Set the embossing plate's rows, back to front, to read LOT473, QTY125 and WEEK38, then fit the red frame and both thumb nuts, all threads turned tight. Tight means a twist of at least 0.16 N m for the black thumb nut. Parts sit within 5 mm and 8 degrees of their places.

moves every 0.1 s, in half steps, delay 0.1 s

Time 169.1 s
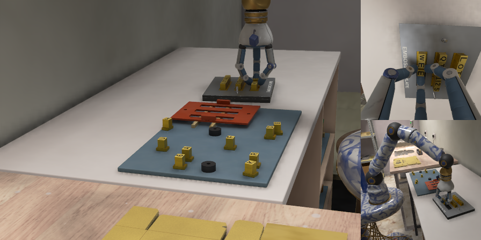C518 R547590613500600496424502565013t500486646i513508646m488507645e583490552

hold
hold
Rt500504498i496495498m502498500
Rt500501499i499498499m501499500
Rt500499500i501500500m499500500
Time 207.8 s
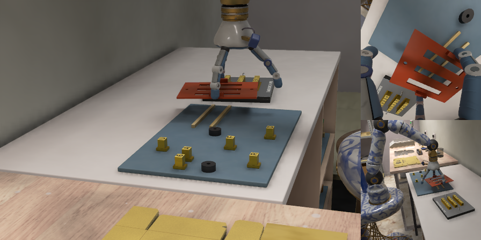C518 R529580564500600499401500510142t500404638i572538645m428538645e593480531

R515500592502438501500
R517500594502438501500
R515498595503436500500
R516498598503436500500
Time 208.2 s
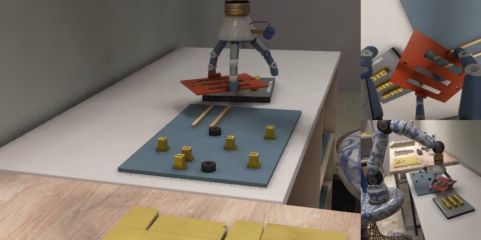C518 R532581583500600499406500466142t500404638i572538645m428538645e591482538

R514500594502436501500
R517500594500436500500
R517498594502438501500
R515498592502438501500
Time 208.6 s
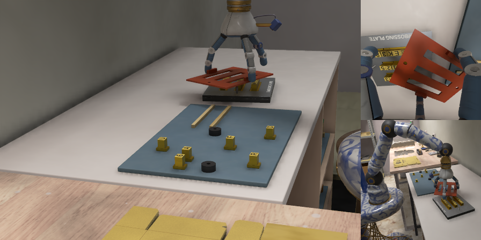C518 R535581603501600499431500428142t500404638i572538645m428538645e588486549

R515498592502438501500
R513502583502444501500
R513504570502454501500
R509510546502468501500
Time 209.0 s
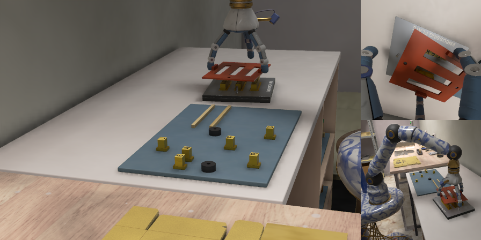C518 R538581621500600500466500406142t500404638i572538645m428538645e587492560

R504516527502480501500
R501516511
R500510503e492504501
hold
